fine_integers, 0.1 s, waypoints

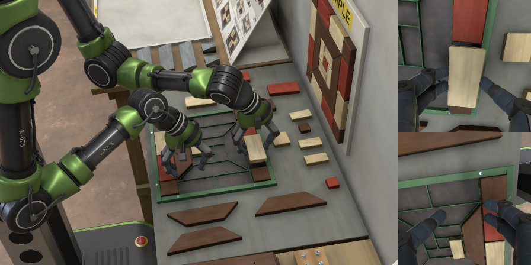R 347 -101 63, 0 0 -100, -100 4 0, 53, tips 0 -35 145, 12 35 146, -12 35 146. L 533 -50 48, 0 0 -100, 100 0 0, 40, tips 0 28 145, 12 -29 146, -12 -29 146. Base. Camera 323 -1066 1107, 5 72 -69, 99 -14 -8
34652,-10139,6312,-21723,22686,-8,5288,0,-3504,14521,1151,3473,14636,-1152,3515,14643,53316,-4964,4809,22189,22173,-6,4005,0,2827,14513,1151,-2883,14619,-1152,-2893,14643,0,0,0

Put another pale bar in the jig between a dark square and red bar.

34546,-10075,6254,-21723,22685,-14,5336,0,-3530,14524,1151,3528,14642,-1152,3549,14636,53324,-4796,3105,22165,22230,41,2586,0,1893,14303,1151,-2114,14471,-1151,-2122,14487,3,13,-1
